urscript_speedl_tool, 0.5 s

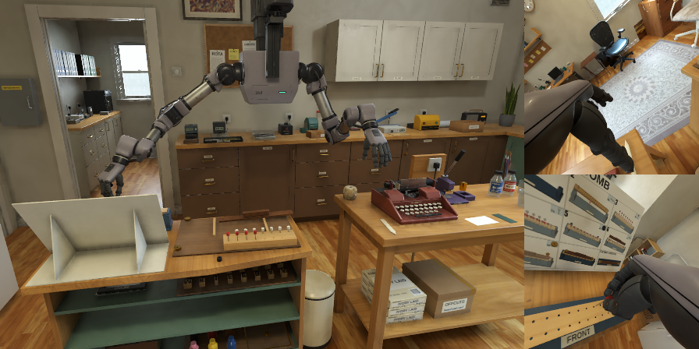R -606 470 1198, 0 100 0, -49 0 -87, 4, tips 15 36 124, 21 55 125, 5 55 125, -12 42 56, -28 39 51. L 466 353 1306, 0 100 0, -19 0 98, 96, tips 15 12 123, 26 -105 124, 5 -106 125, -16 -106 122, -40 -102 103. Base. Camera 1478, 0 30 95, 100 1 0

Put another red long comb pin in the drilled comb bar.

speedl(in_tool([-0.001, 0.000, 0.011, 0.00, 0.00, 0.00]), a=5) # right
rq_move(255) # right
set_thumb([0.000, 0.000, 0.000]) # right
set_index([0.000, -0.002, -0.002]) # right
set_middle([0.000, 0.000, 0.000]) # right
set_ring([0.000, 0.000, 0.000]) # right
set_little([0.000, 0.002, 0.000]) # right
speedl(in_tool([0.000, 0.000, 0.000, 0.00, 0.00, 0.00]), a=5) # left
rq_move(0) # left
set_thumb([0.000, 0.000, 0.000]) # left
set_index([0.000, 0.000, 0.000]) # left
set_middle([0.000, 0.000, 0.000]) # left
set_ring([0.000, 0.000, 0.000]) # left
set_little([0.000, 0.000, 0.000]) # left
set_base([0.000, 0.000, 0.000])
